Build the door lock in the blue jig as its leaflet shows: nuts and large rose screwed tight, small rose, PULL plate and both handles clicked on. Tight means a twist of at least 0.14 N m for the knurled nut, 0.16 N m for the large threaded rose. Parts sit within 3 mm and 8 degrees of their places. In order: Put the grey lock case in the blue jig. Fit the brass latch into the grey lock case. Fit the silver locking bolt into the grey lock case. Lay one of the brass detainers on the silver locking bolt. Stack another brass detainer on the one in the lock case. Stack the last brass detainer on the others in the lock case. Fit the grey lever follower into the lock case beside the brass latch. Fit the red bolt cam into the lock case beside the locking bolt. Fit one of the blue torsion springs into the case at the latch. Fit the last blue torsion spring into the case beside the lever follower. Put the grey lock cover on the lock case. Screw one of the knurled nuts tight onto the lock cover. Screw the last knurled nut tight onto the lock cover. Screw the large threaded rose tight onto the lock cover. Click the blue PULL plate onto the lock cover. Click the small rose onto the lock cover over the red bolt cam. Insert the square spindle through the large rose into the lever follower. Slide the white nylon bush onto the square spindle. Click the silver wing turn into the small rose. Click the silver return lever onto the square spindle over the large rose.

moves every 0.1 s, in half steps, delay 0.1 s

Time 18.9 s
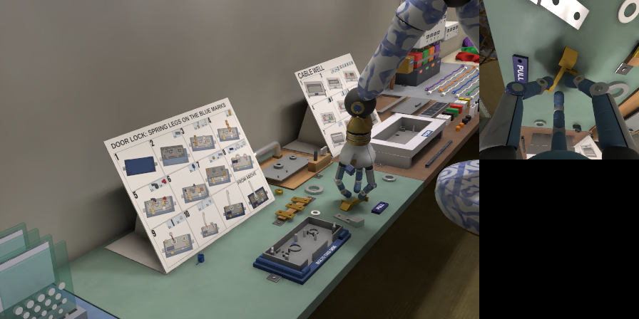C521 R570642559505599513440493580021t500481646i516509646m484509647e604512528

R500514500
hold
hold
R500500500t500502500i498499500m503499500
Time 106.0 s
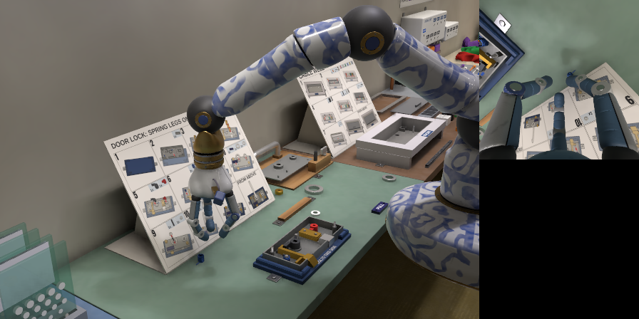C521 R476630492501600500409501541026t500479647i518511647m482511647e548534485

R484520504499518503500
hold
R500500500501500502500
hold
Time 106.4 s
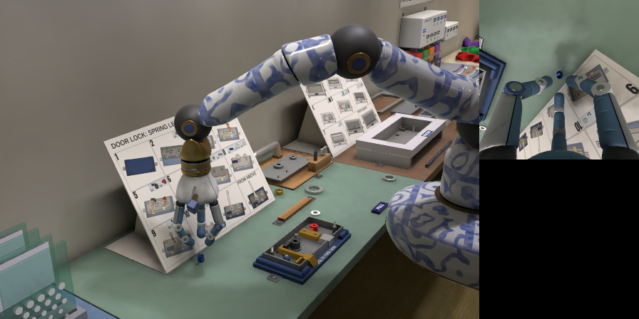C521 R473633492500600500415500552026t500479647i518511647m482511647e546537485

hold
R499514503500502500500
R499530503501506502500
R498534501
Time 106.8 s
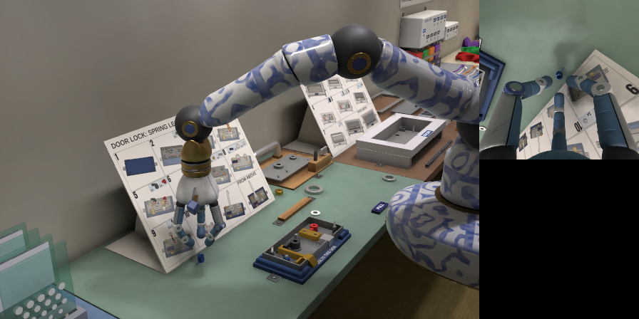C521 R473637493500600500416500554026t500479647i518511647m482511647e545538485

R498530501500502500500
R501528502
R500526500
R500514500
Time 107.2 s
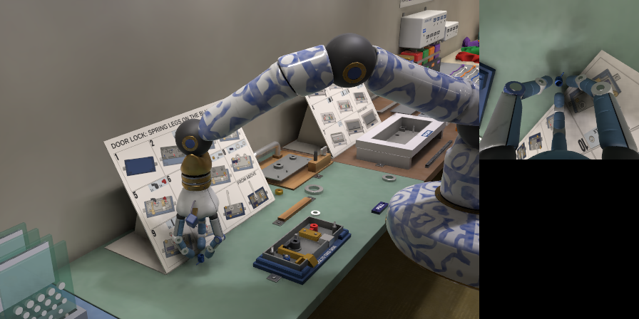C521 R473642493500600500416500555026t500479647i518511647m482511647e544542485

hold
hold
hold
Rt500505500i495497500m504497500
hold
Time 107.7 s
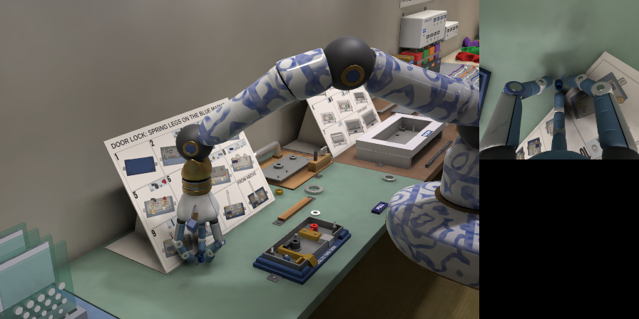C521 R473644493500600500416500555026t500479647i518511647m482511647e544542485

Rt500505500i495497500m504497500
Rt500505500i495497500m505497500
Rt500505500i495497500
Rt500505500i495497500m505498500
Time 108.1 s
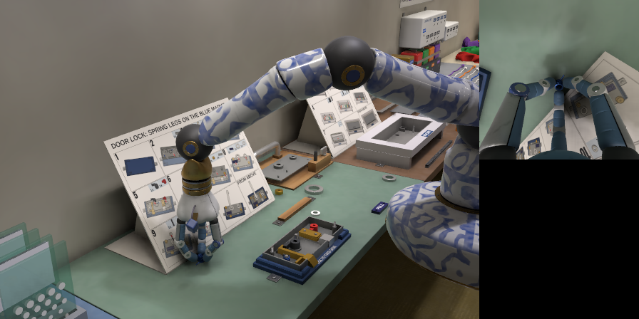C521 R473644493500600500416500555013t500486647i512507647m487507647e544542485

Rt500502499i496498498m504498498
Rt500505497i493496495m507496496
hold
hold
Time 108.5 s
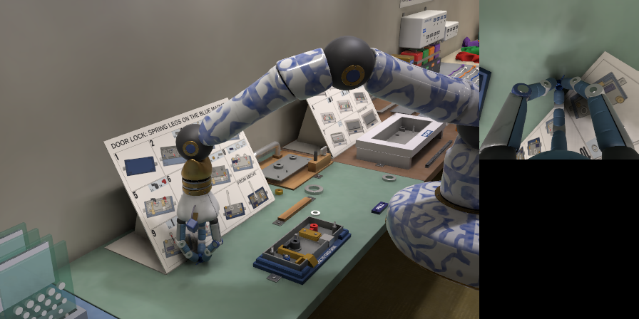C521 R473644493500600500416500555010t500487647i511506647m488507647e544542485

hold
R507474501
R521450505
R558450514
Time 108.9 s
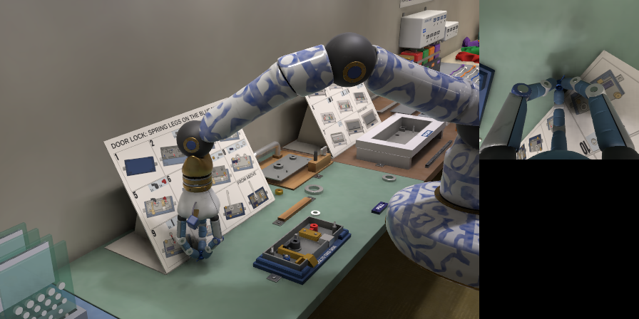C521 R476637494499600500416499555010t500487647i511506647m488507647e546537485

R591468521e555418493
R609476525
R615478529501502497500
R615478529501502497500
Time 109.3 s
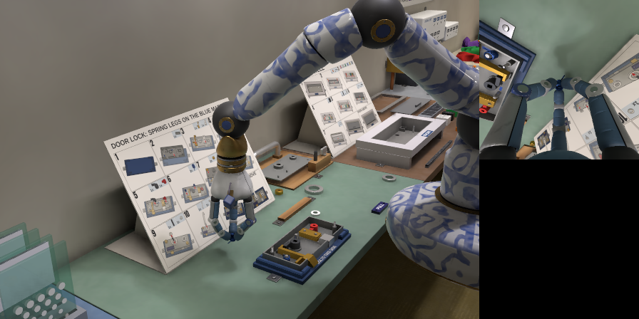C521 R500632500499600500417499555010t500487647i511506647m488507647e559519486

R615480529
R614482527501502497500
R605490525
R570512517
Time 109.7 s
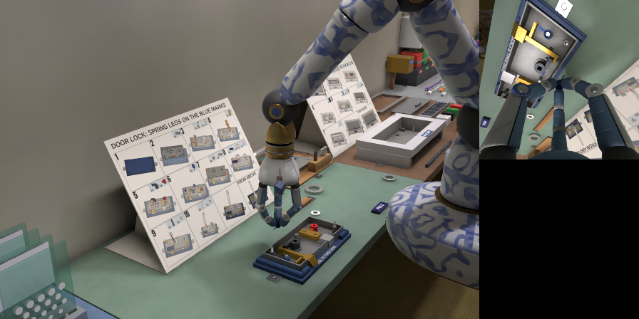C521 R521629505499600500417499556010t500487647i511506647m488507647e574506490

R534532509
R511526503
R505510502
hold
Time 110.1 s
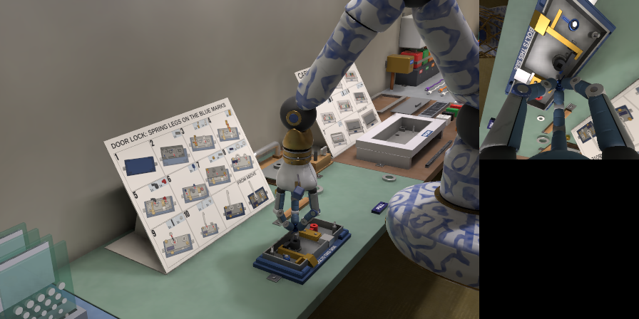C521 R525634506500600500417500556010t500487647i511506647m488507647e573507491

hold
R499502503500502500500
R502504504
R501506502i494497497m506496496
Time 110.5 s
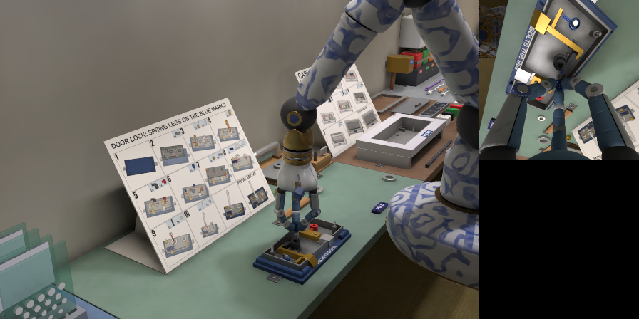C521 R525634506500600500418500557010t500487647i511506647m488507647e572507491

R500508500
R500510500
R500514500
R500516500
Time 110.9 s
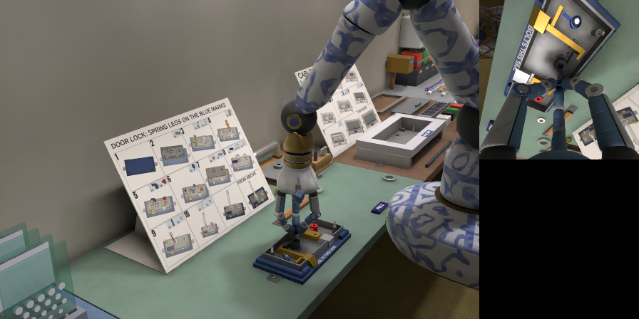C521 R525637506500600500418500557010t500487647i511506647m488506646e570508491

R500514500
hold
hold
hold
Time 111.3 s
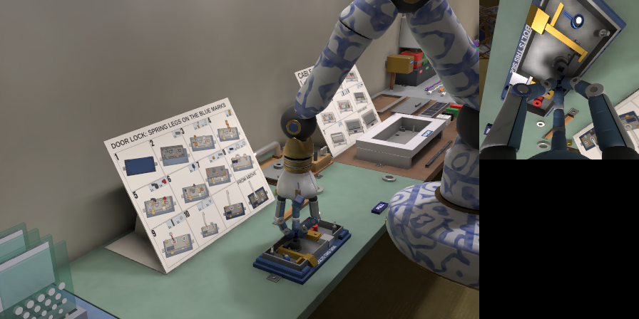C521 R525638506500600500418500557010t500487647i511506647m488506646e569509491

Rt500502499i497499499m503498499
Rt500501500i499500500m501500500
Rt500499500i501500500m499501500
Rt500498500i502501500m499501500
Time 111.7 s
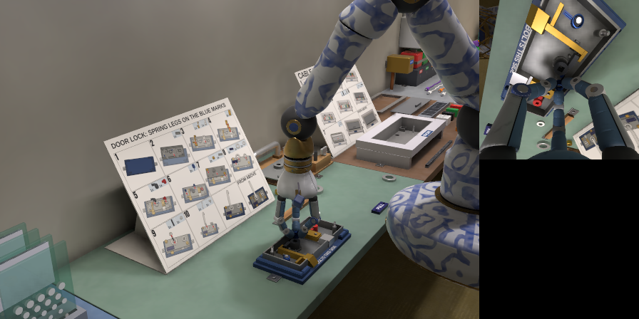C521 R525638506500600500418500557013t500486647i512507647m487507647e569509491

Rt500498499m498501499
hold
Rt500499500i501501500m499500500
hold
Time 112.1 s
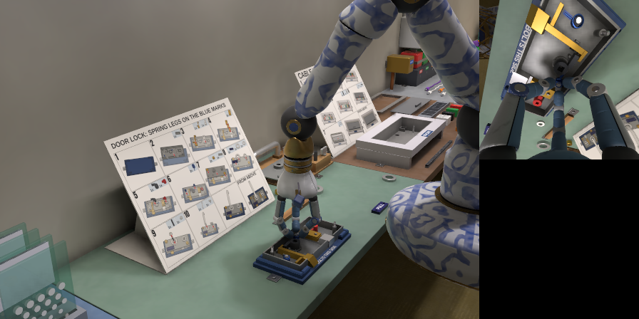C521 R525638506500600500418500557017t500484647i514508647m485508647e569509491

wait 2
R501472502t500494500i505503500m496503500
R500448513t500489500i510505500m491506500
R502450549t500487500i511506500m489507500
R500466589m492505500
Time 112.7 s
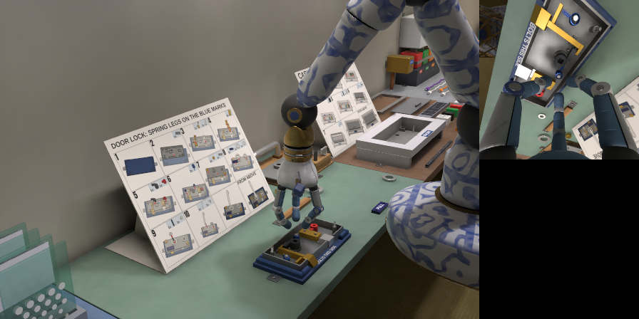C521 R525630513500600500418500557038t500472647i523513647m477513646e574505493

R499482612t500496500
R499492621500502500500e482510546
R500494623
R499494621
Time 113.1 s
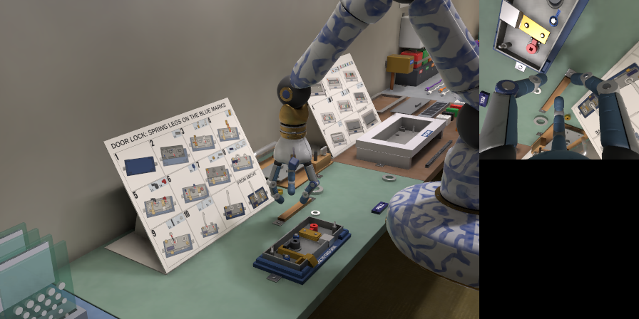C521 R525628536500600500418500557044t500470647i526515647m474515646e571507504

R500494623
R502496622
R501494620
R501494620
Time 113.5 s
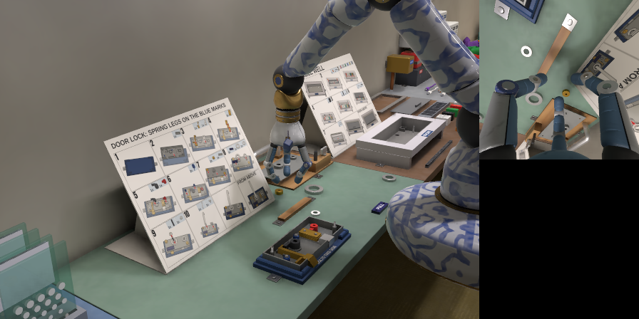C521 R524626563500600499418500557044t500470647i526515647m474515646e567512517

R499494621502502499500
R499494621
R499494621
R501496620
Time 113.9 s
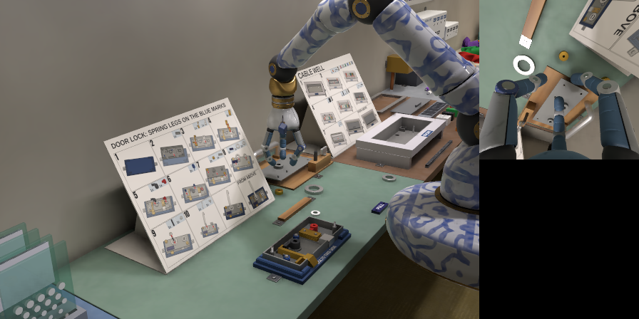C521 R524625592501600499419501558044t500470647i526515647m474515646e563521532

R500498618
R500502609
R500522572e493552547
R499536537e491538525
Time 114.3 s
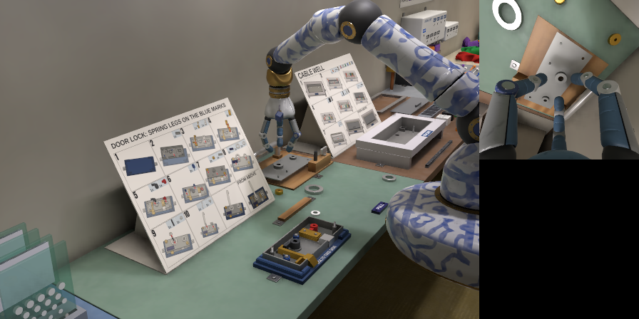C521 R524628612501600499419501558044t500470647i526515647m474515646e562533547

R498528513e493518508
hold
R499500498501502502500
hold
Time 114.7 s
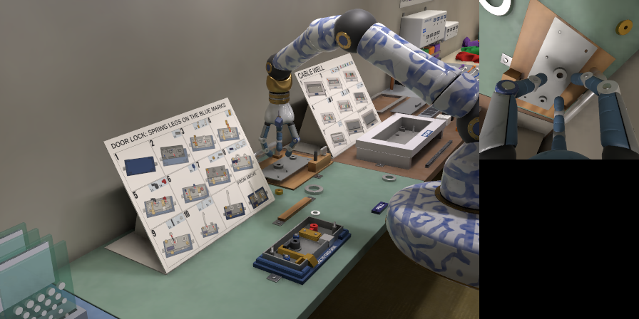C521 R524630613500600500419500558044t500470647i526515647m474515646e561536548

R500502500
R499514498
R497528499
R497534499
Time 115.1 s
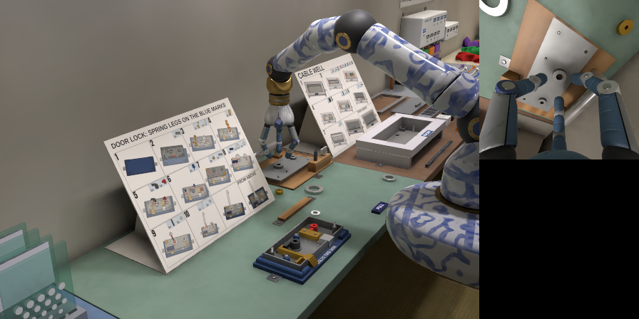C521 R523633613500600500419500559044t500470647i526515647m474515646e560537549

R498532501
R500528500
R500524500
R500514500
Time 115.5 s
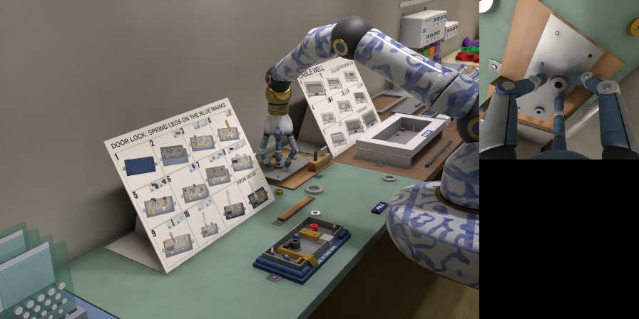C521 R523640613500600500419500559044t500470647i526515647m474515646e559541550

hold
hold
Rt500505500i495497500m504498500
hold
Rt500505500i495497500m504498500
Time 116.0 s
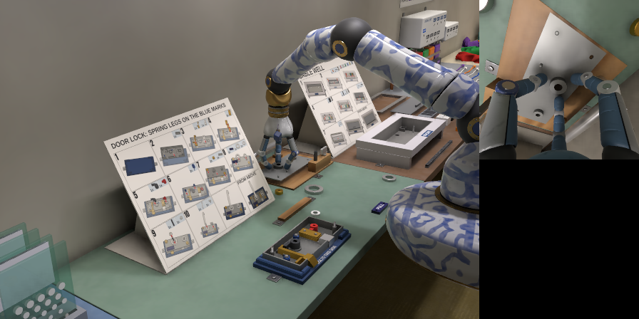C521 R523640613500600500419500559040t500472647i524514647m476514647e559541550

Rt500505500i495497500m504498500
Rt500505500i495497500m504498500
Rt500505500i495497500m504497500
Rt500500499i495497500m504497500
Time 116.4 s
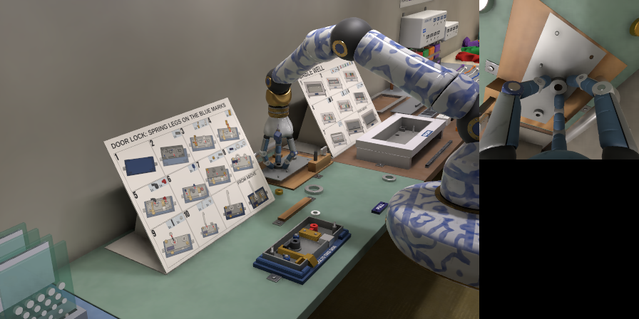C521 R523640613500600500419500559027t500478647i517510647m481511647e559541550

Ri499500500m504497500
R500502500t500508497i491495496m508496497
Rt500516494i483491490m516492491
Rt500519492i479488487m520489488
Rt500516493i481489488m518490489
Rt500515494i482489490
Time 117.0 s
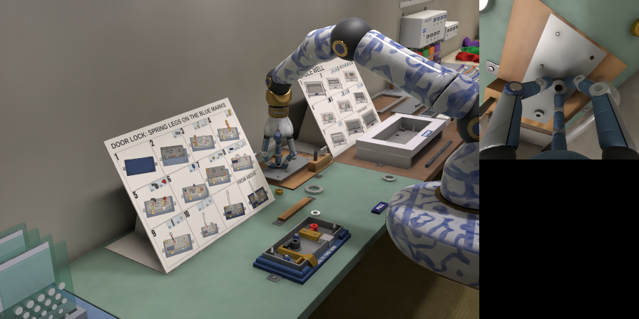C521 R523640613500600500419500559023t500481646i515509646m482510646e559541550

Rt500516493i480488488m520489488
Rt500518491i478487486m522487486
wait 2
R500472500
R500442500
R503420496
R503412489
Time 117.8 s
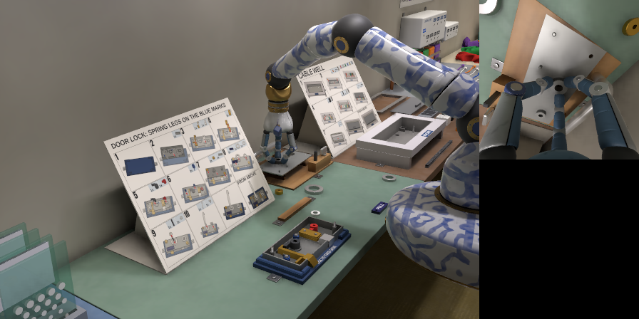C521 R523630612500600500419500559022t500481646i515508646m483511646e561535548

R510414467
R518430440
R526458413
R531484393
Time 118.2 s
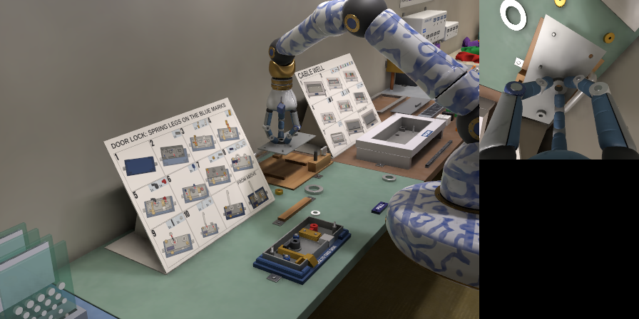C521 R527616601499600500419499559022t500481646i516508646m483511646e566520537

R525502382500500496500e520444419
R515508376e516456423
R501512375e515464431
R490512376498500496500t500517492i478489487m521486486
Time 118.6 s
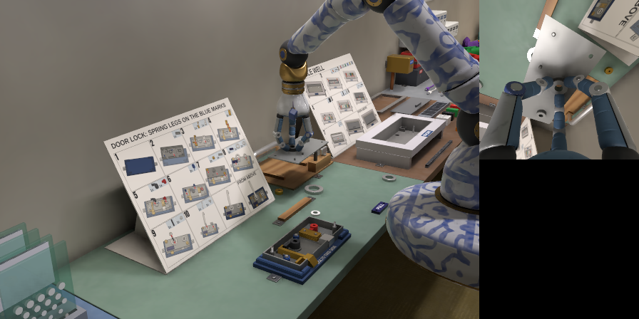C521 R531617578500600501419500559022t500481646i516508646m483511646e571509521

R482514378
R477514378498500496500
R477514378
R477514376498500496500
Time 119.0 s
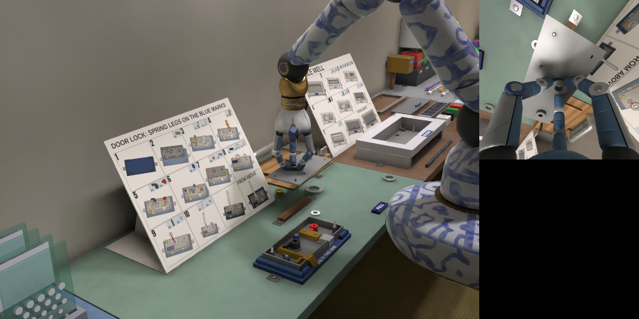C521 R527621548502600501419501559022t500481646i515508646m482510646e573506508

R477514381
R479514389499500498500
R485520417499500498500
R492524452
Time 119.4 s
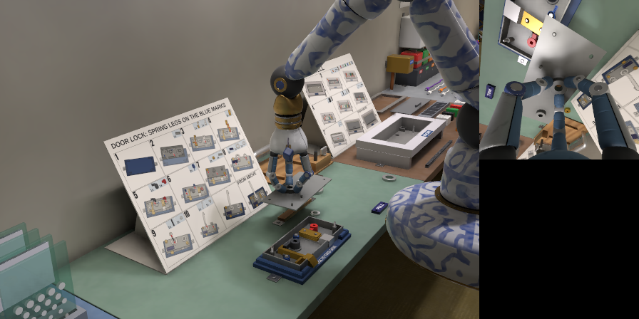C521 R523624527504600501419503559022t500480646i515508646m482510646e573506499

R495516478
R499504494
Ri477490487m522486486
hold
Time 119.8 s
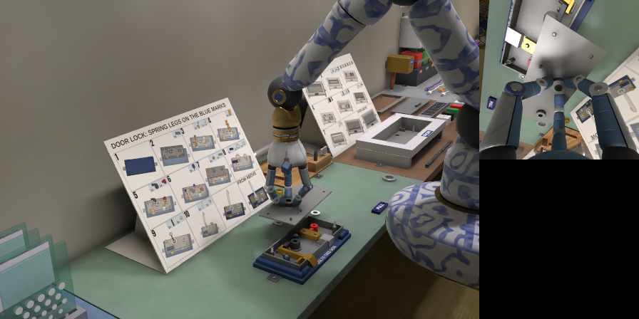C521 R522627522504600500419503559022t500481646i515508646m482510646e571507498

R501498497
R502500478500502500500
R501502456
R501504443500504500500
